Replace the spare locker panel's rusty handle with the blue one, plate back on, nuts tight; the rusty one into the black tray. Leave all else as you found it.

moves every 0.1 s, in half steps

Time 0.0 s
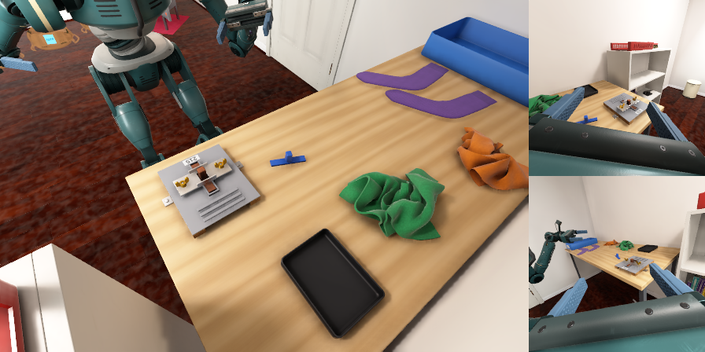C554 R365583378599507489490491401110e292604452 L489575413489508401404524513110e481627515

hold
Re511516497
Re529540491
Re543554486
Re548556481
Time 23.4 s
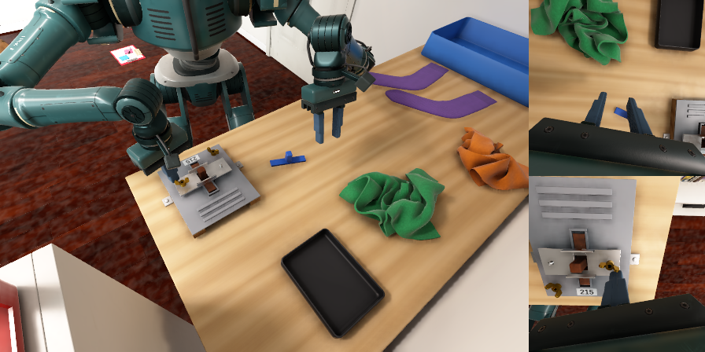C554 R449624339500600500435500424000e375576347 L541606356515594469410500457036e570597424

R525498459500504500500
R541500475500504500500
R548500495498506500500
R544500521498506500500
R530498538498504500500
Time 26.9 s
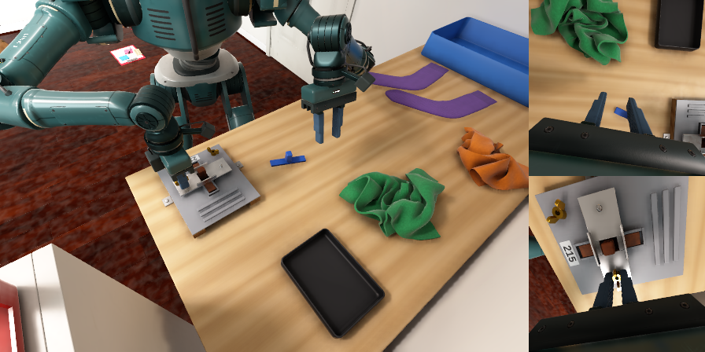C554 R455626339500600500566500425014e380573346 L541606356515594469410500457036e570597424

R500500498500402500500
R500498498500438500500
R500496498500478500500
hold
hold
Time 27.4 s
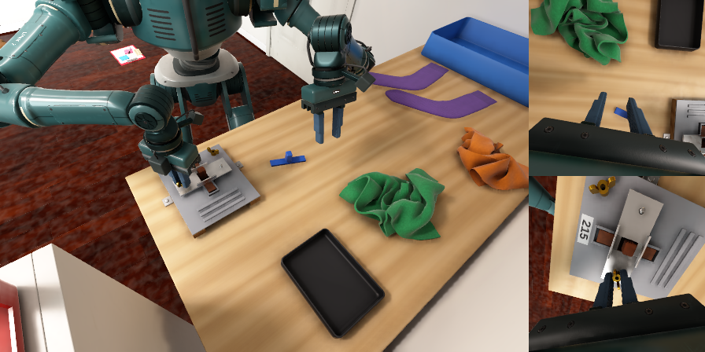C554 R454626339500600500593500463014e379572345 L541606356515594469410500457036e570597424

hold
R500490498500518500500
R498482501500542500500
R489484512498566500500
R478490523498584500500e478496505
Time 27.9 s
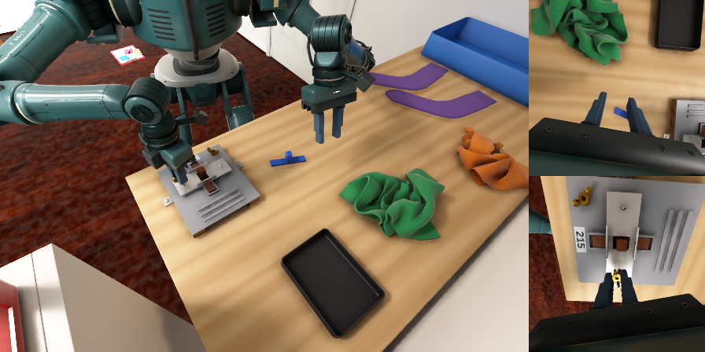C554 R453623340500600500573500431014e378571346 L541606356515594469410500457036e570597424

R470498532500594500500e471498507
R467502535502596499500
R469508534500596498500
R475512527500594500500
R486522517500584500500
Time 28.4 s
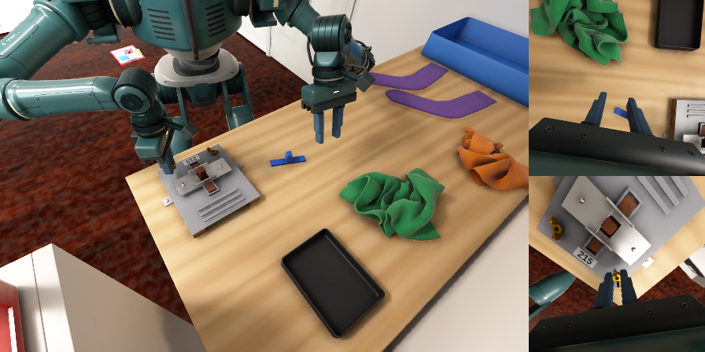C554 R445624348500600500493500400014e370573348 L541606356515594469410500457036e570597424

R492532508500568500500
R497530503500542500500
R500520502500518500500
R500510500500506500500
hold
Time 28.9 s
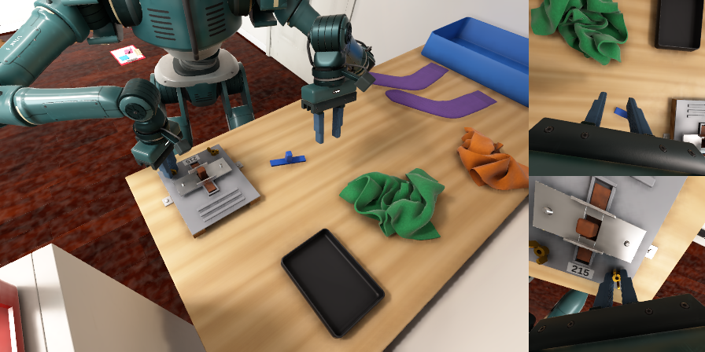C554 R445630349500600500466500406014e369577350 L541606356515594469410500457036e570597424

hold
R500500500
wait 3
R500500500500500500514
hold
hold
